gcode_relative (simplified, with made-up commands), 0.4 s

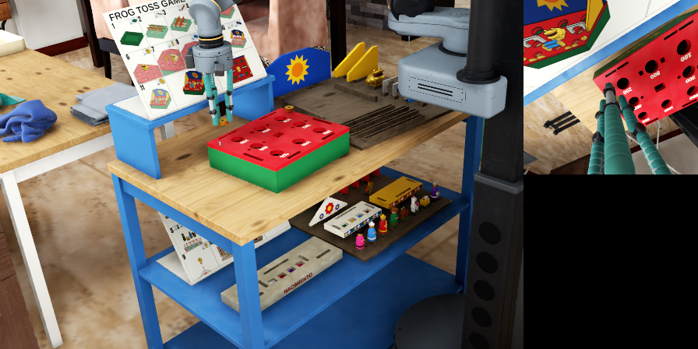R 563 393 150, -1 0 -100, 24 -97 0, 31. Base. Camera -752 1366 816, 68 -57 -46, -67 -74 -8

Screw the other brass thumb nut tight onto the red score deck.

G91 G1 X-0.4 Y14.9 Z-29.8 A0.1 B0.3 C4.0 S0.0
